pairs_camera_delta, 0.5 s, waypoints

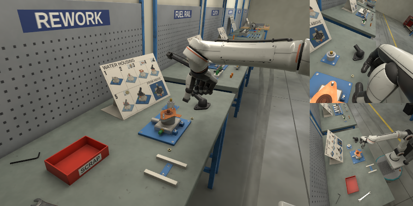R 165 -21 905, -16 81 57, 59 -38 71, 19, tips 23 36 156, 25 90 155, 9 62 104, -14 57 93, -30 56 84. Base. Camera 1396, 0 -90 -43

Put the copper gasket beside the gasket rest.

position x=-42 y=+33 z=-26 rotation rx=-7.0 ry=-1.2 rz=-9.1 grip=-7 thumb thumb_x=+1 thumb_y=+5 thumb_z=-1 index index_x=-1 index_y=+2 index_z=+1 middle middle_x=+0 middle_y=+0 middle_z=+2 ring ring_x=+0 ring_y=+0 ring_z=+1 little little_x=+1 little_y=+0 little_z=+1 | base forward=+0 left=+0 turn_left=+0.0
